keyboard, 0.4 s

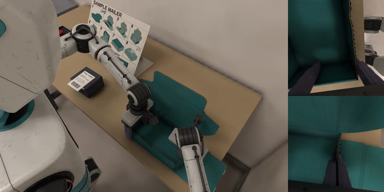R 176 772 328, 19 95 25, 78 1 -63, 2. L -33 762 427, -6 100 7, -65 1 -76, 88. Base. Camera 790, 0 78 62, 100 0 0

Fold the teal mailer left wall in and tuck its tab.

R> x2 L> f2 z17
